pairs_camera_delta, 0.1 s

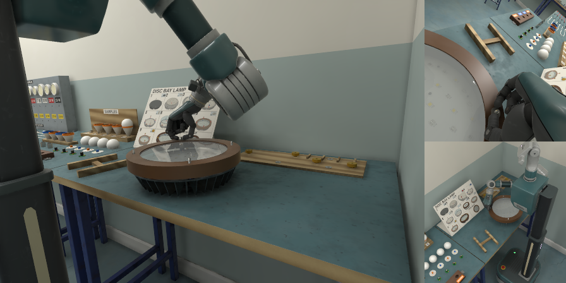R -105 -1 834, 2 99 10, -95 -1 32, 5, tips 18 32 107, 18 60 108, 6 44 66, -10 42 58, -22 41 53. Base. Camera 249, -5 -98 -21

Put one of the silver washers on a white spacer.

position x=+0 y=+0 z=+0 grip=+4 thumb thumb_x=+0 thumb_y=-3 thumb_z=+1 index index_x=-1 index_y=+3 index_z=+0 middle middle_x=+0 middle_y=+0 middle_z=+0 ring ring_x=+0 ring_y=+0 ring_z=+1 little little_x=+0 little_y=+0 little_z=+0 | base forward=+0 left=+0 turn_left=+0.0
